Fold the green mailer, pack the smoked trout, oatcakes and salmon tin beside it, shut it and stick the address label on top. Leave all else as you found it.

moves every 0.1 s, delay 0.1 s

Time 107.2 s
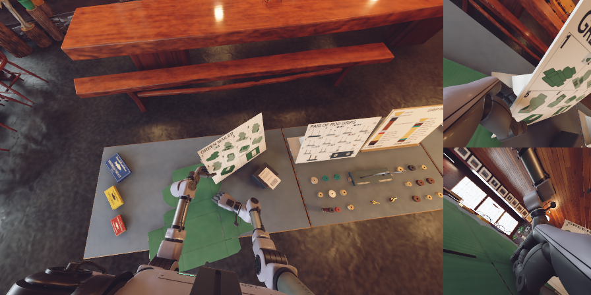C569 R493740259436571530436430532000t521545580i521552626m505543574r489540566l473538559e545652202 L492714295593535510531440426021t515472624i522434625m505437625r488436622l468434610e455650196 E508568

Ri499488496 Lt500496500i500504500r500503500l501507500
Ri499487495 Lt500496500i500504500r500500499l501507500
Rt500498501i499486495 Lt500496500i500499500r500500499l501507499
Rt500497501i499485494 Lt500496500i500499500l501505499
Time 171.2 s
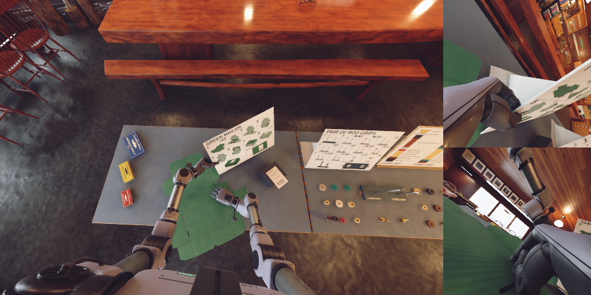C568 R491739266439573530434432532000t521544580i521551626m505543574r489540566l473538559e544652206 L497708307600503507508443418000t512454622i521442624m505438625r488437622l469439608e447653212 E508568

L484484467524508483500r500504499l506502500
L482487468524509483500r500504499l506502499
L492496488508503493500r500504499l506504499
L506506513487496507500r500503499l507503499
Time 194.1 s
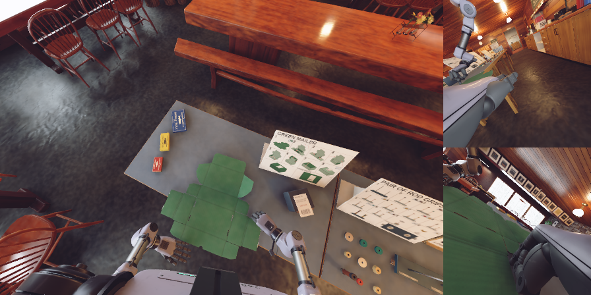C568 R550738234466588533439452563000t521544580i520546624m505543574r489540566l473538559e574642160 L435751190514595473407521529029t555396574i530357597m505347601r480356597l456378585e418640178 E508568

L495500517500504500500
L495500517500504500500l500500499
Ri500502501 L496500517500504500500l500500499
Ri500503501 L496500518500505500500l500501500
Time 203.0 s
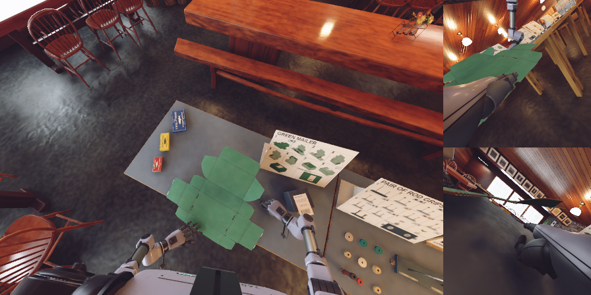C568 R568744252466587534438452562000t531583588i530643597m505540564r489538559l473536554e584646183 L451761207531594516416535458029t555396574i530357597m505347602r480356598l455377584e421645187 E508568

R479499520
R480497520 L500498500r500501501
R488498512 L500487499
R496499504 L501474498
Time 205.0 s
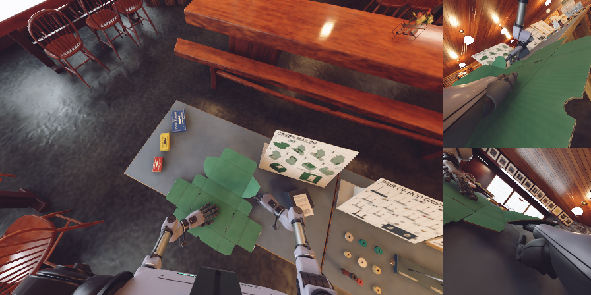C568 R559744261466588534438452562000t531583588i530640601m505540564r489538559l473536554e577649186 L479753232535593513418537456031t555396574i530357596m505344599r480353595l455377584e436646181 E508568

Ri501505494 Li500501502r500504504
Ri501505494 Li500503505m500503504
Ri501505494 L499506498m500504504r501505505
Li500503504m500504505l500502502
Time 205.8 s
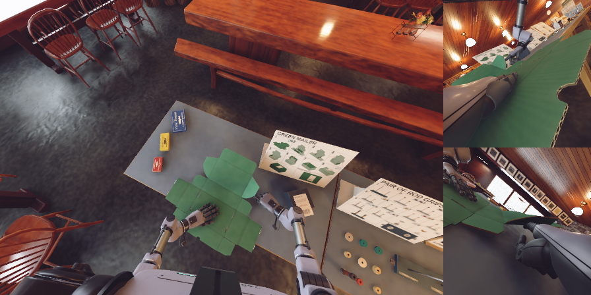C568 R559744261466588534438452562000t531583588i530642598m505540564r489538559l473536554e577649186 L479754233537592515419539457032t555396574i530355595m505344599r480353594l455377584e435647184 E508568

R497501507495512496500i501505492 Lr501505506l500501500
R493500515497512497500i501505493 Lm500506507r501505506l500501500
R490499519499509499500i500500501 Li499504504m500507508r501505507l500500498
R488498513501503499500i499496507 Li499504505r501506507l500500498
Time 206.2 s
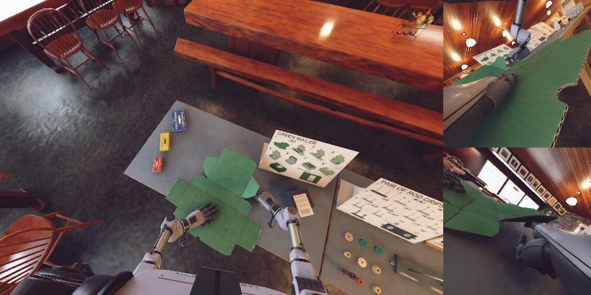C569 R558745265474591534446458573000t531583588i531645593m505540564r489538559l473536554e573649183 L480754233537592515419539457031t555396574i530356595m505345599r480353595l456377584e435647184 E508568

R487499498501497500500i499496507 Lm500508509r501506508l500499497
R487500485502493501500i499495506 Lm500508509r501508509l500499497
R488499478503490502500i500499502 Li499504505l499498495
R489496478505487504500i501505494 Li499505505m500509510l499498495
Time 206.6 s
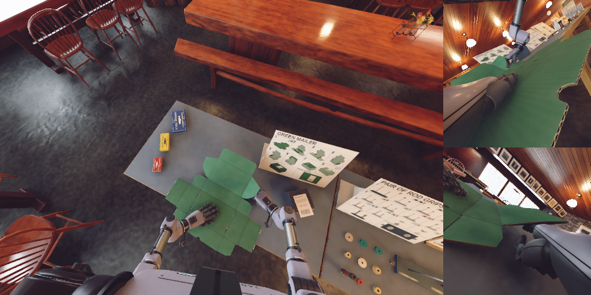C568 R553744264472590534444456570000t531583588i530638604m505540564r489538559l473536554e570650182 L480754233537592515419540457031t555396574i530356596m505345600r480354596l455377584e435647184 E508568

R490490483507486507500i501505494 Lr501508509l499497494
R490484486507486507500i501505494 Lm500509510l499498496
R489482485505486506500i501505494 Lr501509509l500500499
R488482482503486504500i501504493 Li499504505
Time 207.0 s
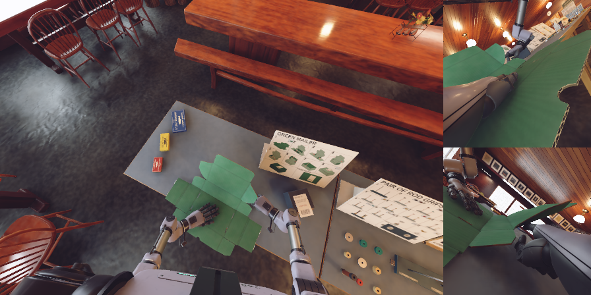C568 R548740258459584535437446555000t531583588i530641600m505540564r489538559l473536554e573649182 L480754233537592515419540457030t555396574i530357596m505345601r480354596l455375582e435647184 E508568

R487483480502485502500i501504493 Ll500501500
R486485475498487500500i501504493 Ll500500501
R485487470494489498500
R485492466493492494500i500501500
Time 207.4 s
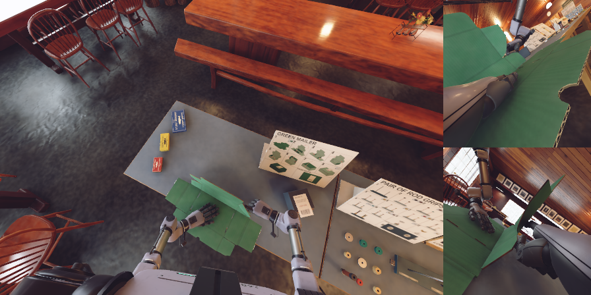C568 R542732247450583525427444541000t531583588i531644594m505540564r489538559l473536554e572648175 L480754233538591515419540457030t555396574i530357597m505346601r480355597l456377585e435647184 E508568

R487495468494495492500t500500499i499496507 Lr501509509l500500499
R491498479497498495500t500499498i499496507
Rt500496500i499495506 Ll500501500
Rt501494502i499493508 Ll500501501
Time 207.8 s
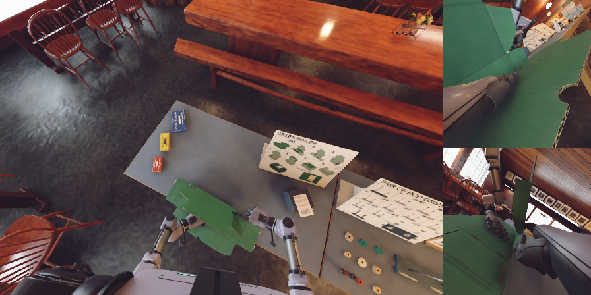C568 R538730236456588516421453540000t531583586i530645596m505540564r489538559l473536554e567645164 L480754233538591515419540457030t555396574i530357597m505346601r480355597l456377584e435647184 E508568

Rt501494503i499495506 Lr501509510
R499502497500500498500t501495501i499495505
R495504487499501494500t500498498i500500499 Lm500509509l500501501
R491507477498503490500
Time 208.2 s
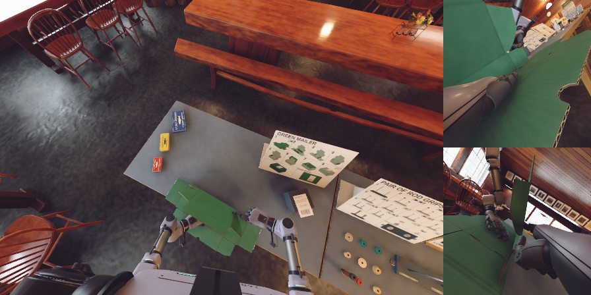C568 R537730235457589516421454540000t531578586i530641600m505540564r489538559l473536554e567645163 L480754233538591515419540458030t555396574i530357597m505346601r480355597l456378584e435647184 E508568

R489510472497504487500 Lr501509509l500501502
R490511473497504486500t500507501i500502498 Lm500511510
R492511477496503484500i500500501 Ll500500501
R495510483495502484500t500505502i500498503 Lr501510509
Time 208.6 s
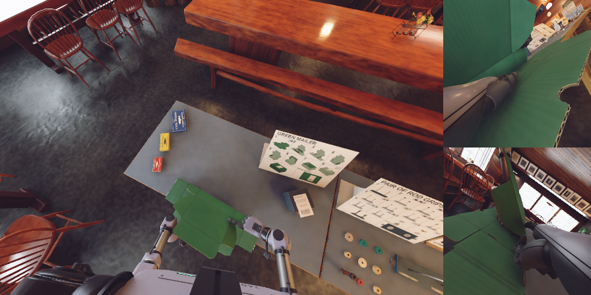C568 R534733224474596513416471547000t531581584i531645595m505540564r489538559l473536554e557640153 L480754233538591515419541457029t555396574i530357598m505347602r480355597l456378585e435647184 E508568

R496507490496501490500t500500503i499496506 Lm500511510l500500499
R499504495499500496500i499492509m500501500
R501501502502498504500 Li499504504r501510510l500501501
R504497512505497511500i499496505 Lm500511511r501511510l500500499
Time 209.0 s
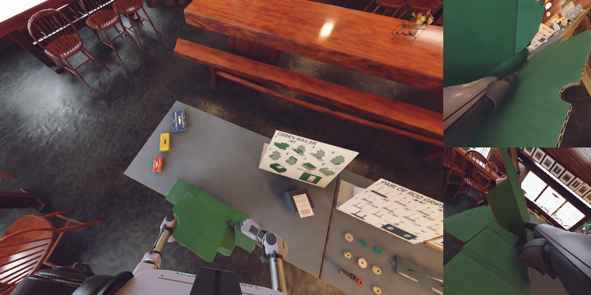C568 R533734222481598511416479549000t531583587i531645595m505540564r489538559l473536554e549638150 L480754233538591515419540458029t555396574i530357598m505347602r480356597l456378586e435647184 E508568

R510494524505495514500i500504495m500500501 Li500504503
R513491532504494516500i501505494 Lm500511511r501509510
R515493539505496516500i501505494 Ll500499498
R517499541506500514500 Li499504504
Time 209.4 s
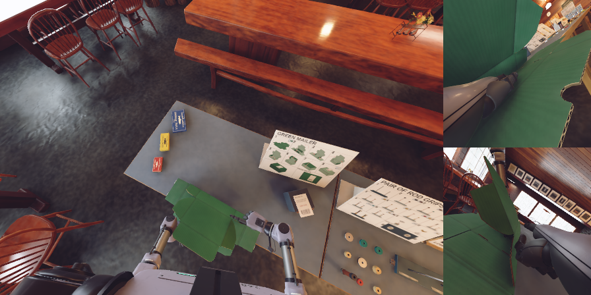C568 R537731233459590515420457541000t531583587i531645595m505541564r489538559l473536554e563643159 L480754233538591515419541458028t555396574i530358598m505347602r480356598l456379587e435647184 E508568

R518506540508505510500i500499501m500500499 Ll500499497
R518511538509509507500i500499501 Lm500510510r501509508l500499497
R517517531505514502500i500499501 Lr501508508l500499497
R516519525500516498500i500499501 Ll500498496
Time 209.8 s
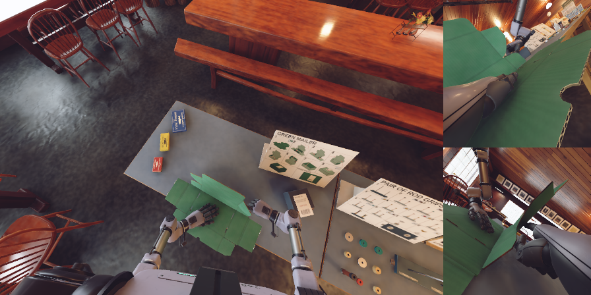C568 R544734251450581530431442542000t531583587i530644596m505541564r489538559l473536554e573648176 L480754233538591516419541458028t555396574i530358598m505347602r480356598l456379587e435647184 E508568

R508512512499510498500 Lm500509510l499497495
R503504504500504499500 Ll499497494
Lm500509510l499497493
Ll499497495
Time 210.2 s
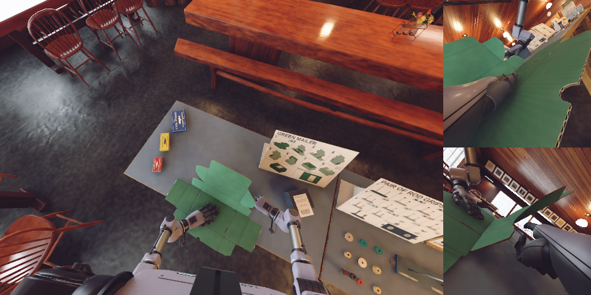C568 R547738256455582535435443551000t531583587i530643597m505541564r489538559l473536554e573649182 L480754233538591515419541457029t555396574i530358598m505346602r480355598l456377585e435647184 E508568

R502500499 L498506498m500511510l500499499
R515497495 L499496498i499504505m500511511l501502504
R530494490 L499485497m500511510
R536493487 L499478497i500499500m500507507r501507506l501502503
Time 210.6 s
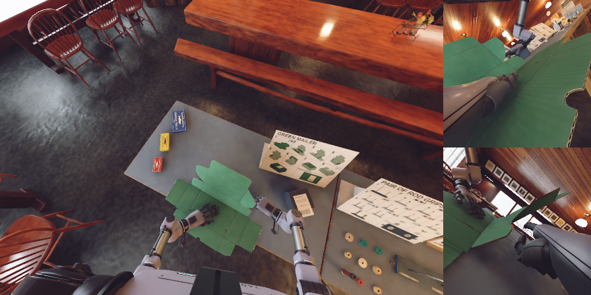C568 R552737255456583535435444551000t531583587i530643597m505541564r489538559l473536554e575648181 L479751233536592514418539457025t555396574i530361601m505351607r480360603l455376583e435646182 E508568

R537493487 L499473499498501503500i500496496m500502501r500499499l500501501
R537493488 L499470503498507504500i501496495m500494494r499494493
R534494486 L499469505498513505500m500492493r499492492
R517498473500501497500 L498468507499516506500m500492492r499494494
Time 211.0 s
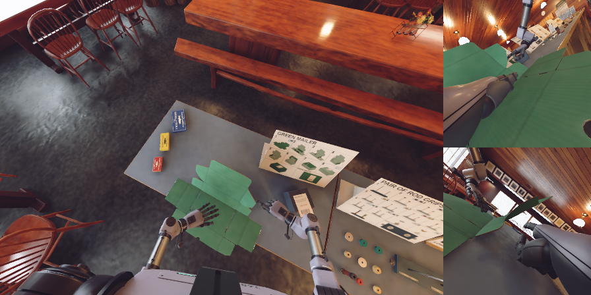C569 R568734249456583535435444551000t531583587i530643597m505541564r489538559l473536554e586644179 L479739232533594509414533462026t555396574i530358598m505353609r480360602l456378585e436641171 E508568

R498503458499501495500 L498469506499516507500i500499499m500495495
R488506449498500495500 L497470504498516507500m500499498
R489506449499500494500 L498469506498516506500m500501500
R490505452499501495500 L499470507498516506500m500500499
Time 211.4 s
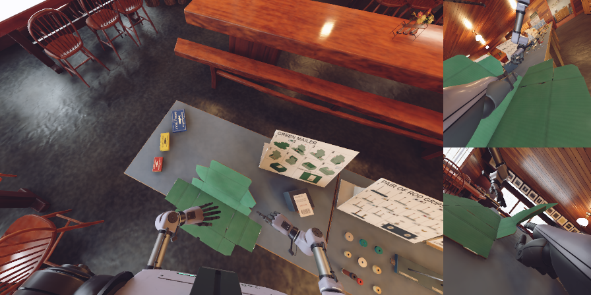C569 R569735233461586534432448552000t531583587i530643597m505541564r489538559l473536554e589639167 L478727234525597501405525482029t555396574i530357597m505349605r480355598l456378585e440639168 E508568

R489506450498501496500 L499469506498517507500m500501500
R490506450497500496500 L499469506498517507500m500495494
R490505451497500496500 L499471506498515506500
R489505452497500496500 L499483504498509503500
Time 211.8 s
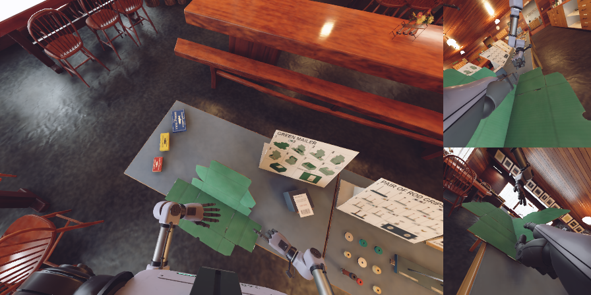C569 R564737209468590531429456555000t531583587i530643597m505541564r489538559l473536554e587633153 L476712237513599493401514508027t555396574i530357597m505352608r480355598l456378585e447641170 E508568

R489505453496500497500 L500494501499504501500
R493504471
R498502490 Lm500501500
Lm500497496
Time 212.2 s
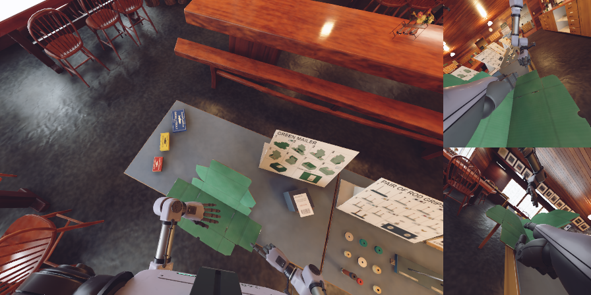C569 R561739193472592528428460557000t531583587i530643597m505541564r489538559l473536554e584629145 L476709237511599491402512514028t555396574i530357597m505350606r480355598l456378585e450642172 E508568

hold
Lt504503500i499506507m500496496r501507507l501504504
Lt504508503i499505506m500505505r502514513l501506507
Lt515513505i499505506m500513512r502514513l501504505
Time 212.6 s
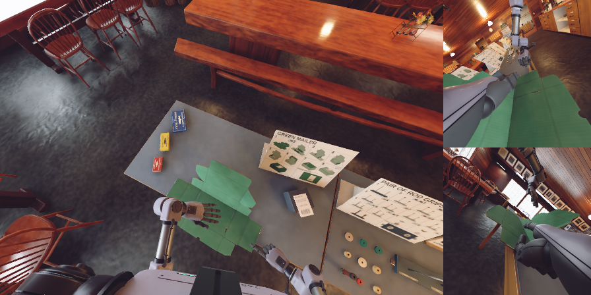C568 R561739194471592528428460556000t531583587i530643597m505541564r489538559l473536554e584629145 L476709237511599491402512514028t557397574i530359600m505350606r480359601l456380587e450642172 E508568

Lt532528507i499505506m500515513r502515511l501504505
Lt530531510i499505506m500511509r502516510l501507506
Lt525535509i499506506r502516509l502508507
Lt516539508i499508507m500504502r501514506l502507506
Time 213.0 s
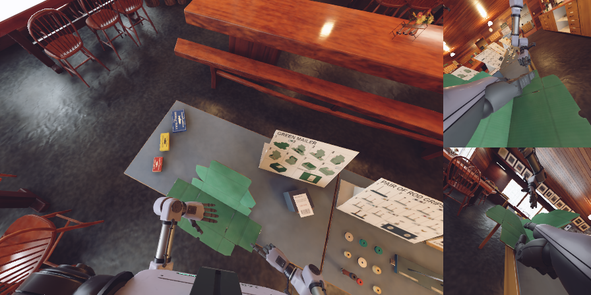C568 R561739194471592528428460556000t531583587i530643597m505541564r489538559l473536554e584629145 L476709237511599491402512514046t587426584i529366607m505365619r482379617l458387595e450642172 E508568

Lt510542507i499509507m500502501r501510503l501505504
Lt504541506i499510507m500502501r501507502l501506504
Lt498542504i499510507m500504502r500504501l501506504
Lt493543501i499509506l501505503
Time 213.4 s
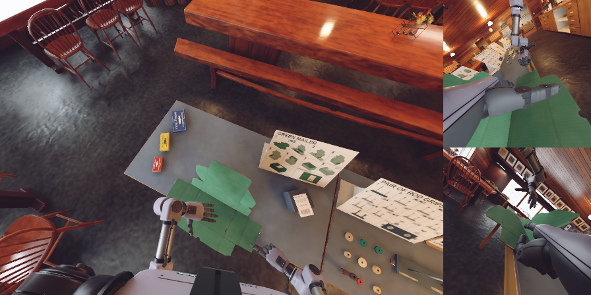C568 R561739194471592528428460556000t531583587i530643597m505541564r489538559l473536554e584629145 L476709237511599491402512514081t599468592i528375614m505367621r484391621l459393600e450642172 E508568

Lt488545497i499509505
Lt485535499i499512506m500504501r500501500
R500497500 Lt484522503i499510504m500504501
R500483500500500499500 Lt483510507i499508503m500504501
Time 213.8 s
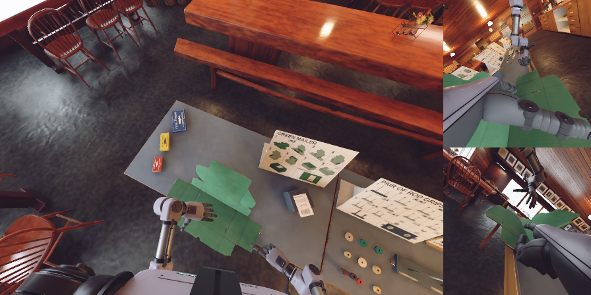C568 R561739194471592528428460556000t531583587i530643597m505541564r489538559l473536554e584629145 L476709238511599491402512514096t585523594i526389622m505374624r484393622l460398603e450642172 E508568

R501471500 Lt483505508m500505501
R500478499 Lt482506507i500502501m500506501
Lt482503507m500506501
Lt482502507m500506501
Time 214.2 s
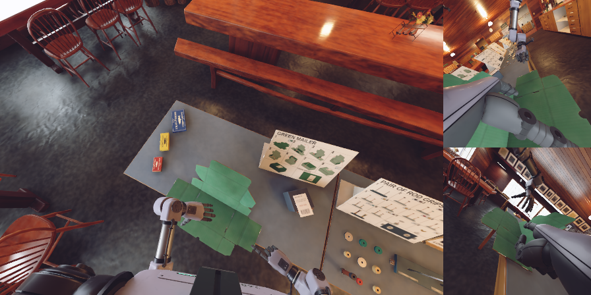C569 R561730193472592527427461556000t531583587i530643597m505541564r489538559l473536554e587621140 L476709237511599491402512514096t564531604i526395624m505380625r484394622l460398603e450642172 E508568

Lt483501506i500499500m500506501
R501500500 L500500500m500506500 B500501499
Lm500505500 B501504490
Lm500505500 B502510473
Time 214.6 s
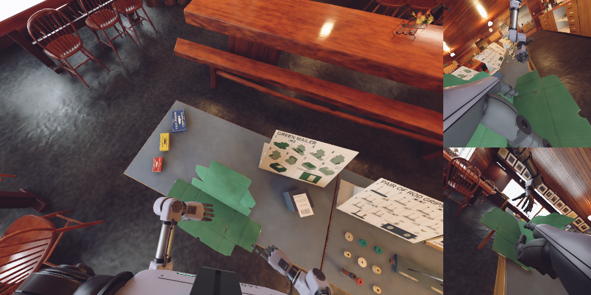C569 R561730194472592527427461556000t531583587i530643597m505541564r489538559l473536554e588621140 L476709237511599491402512514096t545532611i526395625m505388626r484394622l460398603e451642172 E508568

Lm500505500 B504517456
B505522444
B506524440
B505523442
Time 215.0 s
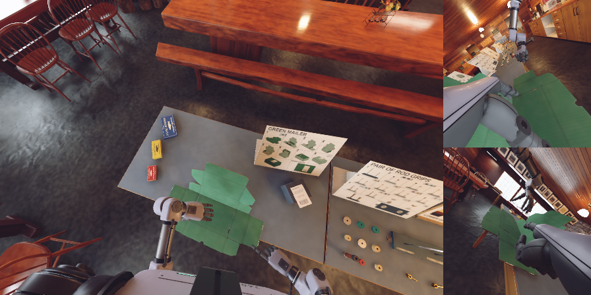C569 R561730194472592527427461556000t531583587i530643597m505541564r489538559l473536554e587621140 L476709238511599491402512514096t544531611i526395625m505393626r484394622l460398603e450642172 E508568

B504520449
B503515462
B502507481
B500504490
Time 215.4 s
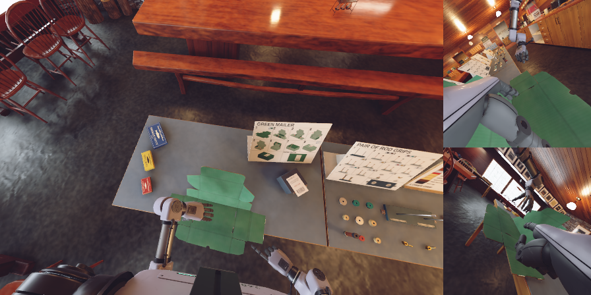C568 R560731194472592528427461556000t531583587i530643597m505541564r489538559l473536554e588621140 L476709238511599491402512514096t544531611i526395625m505394626r484394622l460398603e451642172 E508568

B499507481
B499515462
B498521446
B498525439
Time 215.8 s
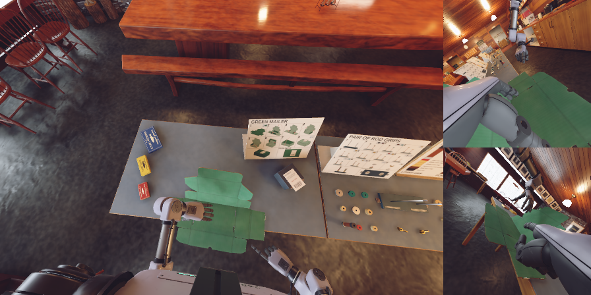C568 R561730194472592527427461556000t531583587i530643597m505541564r489538559l473536554e590621142 L476709238511599491402512514096t544531611i526395625m505394626r484394622l460398603e452642171 E508568

B498525439
B499522445
B499516458
B499509477
